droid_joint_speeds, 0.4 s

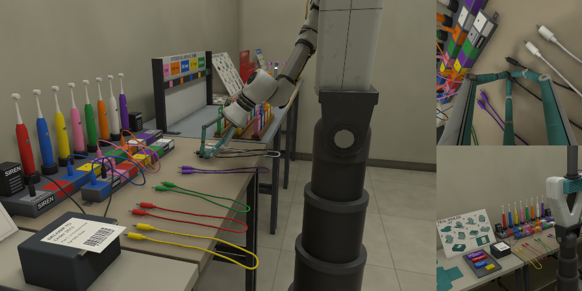R joints 66 89 -130 123 -25 -29 -78, 397 -361 15, 60 13 -79, -77 -16 -61, 10, tips 0 -10 199, 11 5 199, -10 5 199. Torso joints 432. Base. Camera 45 644 391, 28 -91 -31, -96 -29 -1

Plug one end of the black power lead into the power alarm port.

[0.02, 0.05, 0.03, 0.07, 0.12, -0.01, -0.14, 1.00, 0.000, 0.000, 0.000, 0.000, 0.000, 0.000, 0.003, -0.002, -0.002, 0.000, 0.000, 0.000, 0.000]
